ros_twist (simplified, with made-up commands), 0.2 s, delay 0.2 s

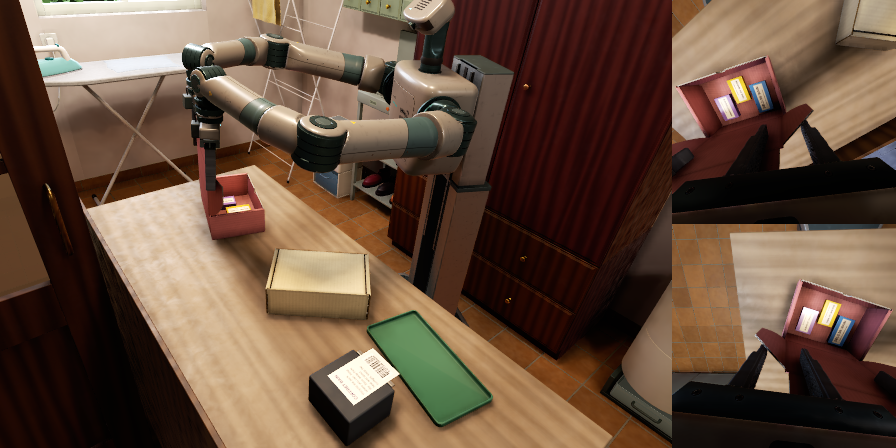R 741 -61 193, 9 1 -100, -29 96 -2, 60. L 706 162 193, 8 2 -100, 0 100 2, 60. Base. Camera 634 1255 767, -21 -81 -55, -98 21 6

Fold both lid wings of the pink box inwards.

right_twist: {linear: {x: 0.000, y: 0.000, z: 0.000}, angular: {x: -0.04, y: 0.01, z: -0.01}}
right_gripper: {position: 0.000}
left_twist: {linear: {x: 0.002, y: 0.002, z: 0.000}, angular: {x: -0.03, y: 0.00, z: -0.01}}
left_gripper: {position: 0.000}
cmd_vel: {linear: {x: 0.000, y: 0.000}, angular: {z: 0.00}}
